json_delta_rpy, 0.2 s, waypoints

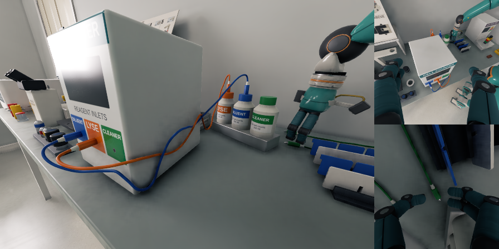R 560 -300 27, 9 6 -99, -63 78 -1, 38, tips 0 -28 129, 12 27 131, -12 27 131. L 381 260 414, 46 -67 -58, -82 -57 0, 126, tips 0 75 145, 12 -74 147, -12 -74 147. Base. Camera 192 4 198, 94 5 -33, 5 -100 0

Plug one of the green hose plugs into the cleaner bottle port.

{"right": {"position": {"x": 1.0, "y": -0.4, "z": -5.1}, "rotation": {"roll": -0.1, "pitch": -0.1, "yaw": 0.4}, "thumb": {"thumb_x": 0.0, "thumb_y": -0.6, "thumb_z": 0.2}, "index": {"index_x": 0.0, "index_y": -0.2, "index_z": 0.0}, "middle": {"middle_x": 0.0, "middle_y": -0.2, "middle_z": 0.0}}, "base": {"forward": -0.1, "left": 0.1, "turn_left": 0.0}}
